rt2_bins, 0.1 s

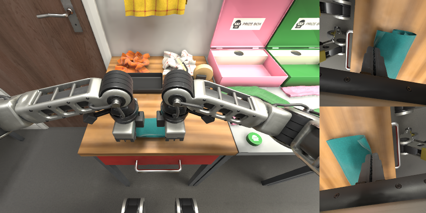R 324 -36 834, 0 0 -100, -100 -2 0, 2. L 323 88 833, 0 0 -100, 100 -2 0, 2. Base. Head 0 52. Camera 115 0 1249, 62 0 -79, 0 -100 0

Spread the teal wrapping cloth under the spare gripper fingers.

0 125 128 128 128 128 130 254 125 128 128 128 128 126 255 128 128 128 128 128
